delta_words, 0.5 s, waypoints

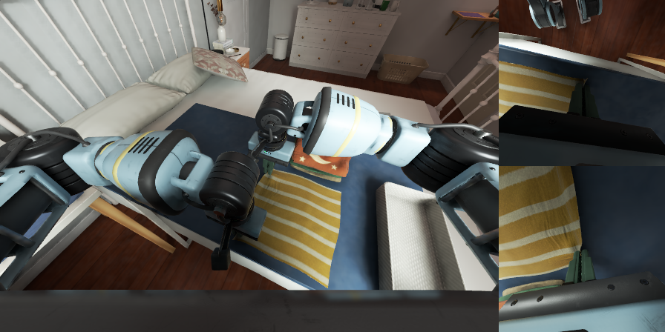R 59 410 312, 3 100 4, -90 1 43, 3. L -27 409 127, -1 100 0, -91 -1 41, 3. Base. Head 0 52. Camera 1232, 0 78 62, 100 0 0

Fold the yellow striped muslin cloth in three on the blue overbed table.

R left 53 away 27 tipaway 0 open 1 L left 54 away 27 tipaway 0 open 1 B500500500
